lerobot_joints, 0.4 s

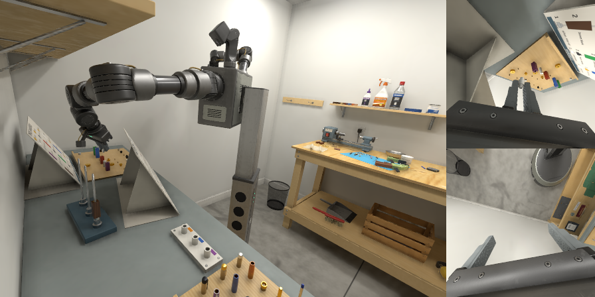R joints -2 133 5 111 -74 40 119, 359 -529 1316, 0 0 -100, 0 100 0, 110. L joints 75 78 -88 104 -50 18 31, 471 416 1044, 24 -55 -80, 97 11 22, 12. Torso joints 870. Base. Camera -301 1072 1341, 29 -92 -28, -94 -33 9
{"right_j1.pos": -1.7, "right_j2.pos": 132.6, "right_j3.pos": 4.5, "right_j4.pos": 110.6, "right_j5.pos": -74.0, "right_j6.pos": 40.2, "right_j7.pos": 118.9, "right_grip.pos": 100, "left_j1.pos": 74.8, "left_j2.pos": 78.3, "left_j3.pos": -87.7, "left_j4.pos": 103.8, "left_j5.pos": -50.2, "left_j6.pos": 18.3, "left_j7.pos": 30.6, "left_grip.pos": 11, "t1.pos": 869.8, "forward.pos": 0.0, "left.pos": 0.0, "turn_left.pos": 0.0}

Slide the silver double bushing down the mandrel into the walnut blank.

{"right_j1.pos": -1.7, "right_j2.pos": 132.7, "right_j3.pos": 4.6, "right_j4.pos": 110.5, "right_j5.pos": -74.0, "right_j6.pos": 40.2, "right_j7.pos": 118.9, "right_grip.pos": 100, "left_j1.pos": 70.9, "left_j2.pos": 96.3, "left_j3.pos": -87.3, "left_j4.pos": 111.0, "left_j5.pos": -41.8, "left_j6.pos": 20.9, "left_j7.pos": 39.2, "left_grip.pos": 8, "t1.pos": 869.8, "forward.pos": 0.1, "left.pos": 0.0, "turn_left.pos": 0.0}
